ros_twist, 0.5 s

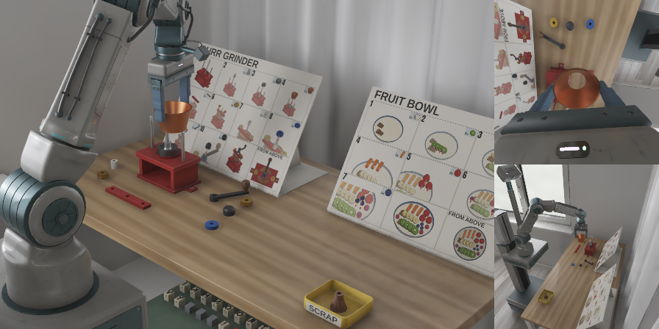R 533 223 230, 0 0 -100, -97 -25 0, 84. Camera -546 -1069 858, 65 64 -41, 70 -71 1

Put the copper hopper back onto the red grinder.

twist: {linear: {x: 0.108, y: 0.172, z: 0.057}, angular: {x: 0.00, y: 0.00, z: -0.06}}
gripper: {position: 0.076}
